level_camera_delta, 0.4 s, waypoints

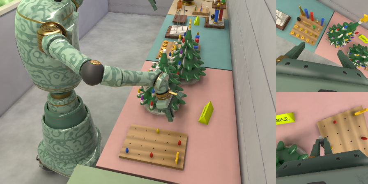R 148 796 892, 30 95 -10, -35 1 -94, 13. L 100 497 1592, 50 87 -1, 0 -1 -100, 110. Base. Camera 901, 0 59 81, 100 1 0

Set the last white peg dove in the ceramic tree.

R395449585500511501494 L500500500 B500500500
